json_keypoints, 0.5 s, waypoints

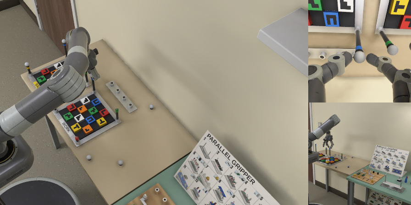R 618 164 160, 18 4 -98, 8 99 6, 25, tips 0 -26 175, 30 96 176, 0 23 178, -30 100 175. Base. Camera 18 -880 1476, 43 43 -79, 75 -66 5
{"arm": {"points": [596.5, 158.7, 277.9, 616.3, 141.5, 158.6, 620.0, 186.3, 161.3], "thumb": [0.0, -25.8, 175.3], "index": [30.3, 96.2, 175.8], "middle": [0.0, 22.5, 177.7], "ring": [-30.3, 99.7, 174.6]}, "base": [0.0, 0.0, 0.000]}

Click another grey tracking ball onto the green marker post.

{"arm": {"points": [596.4, 159.1, 285.1, 615.8, 137.3, 165.6, 620.3, 191.1, 168.7], "thumb": [0.0, -29.8, 175.3], "index": [30.3, 123.4, 157.5], "middle": [0.0, 27.3, 178.2], "ring": [-30.3, 123.0, 158.9]}}
